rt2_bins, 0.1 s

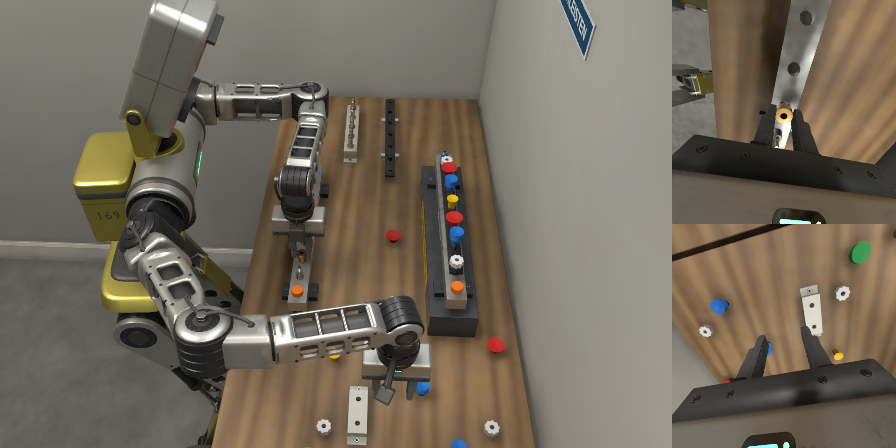R 468 -458 132, 0 1 -100, -99 11 0, 46. L 312 -66 77, 0 0 -100, 99 -12 0, 22. Base. Camera 354 -1013 1113, 3 70 -71, 100 -5 -2

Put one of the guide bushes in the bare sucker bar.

0 128 128 128 128 128 128 148 128 128 123 128 128 128 255 128 128 128
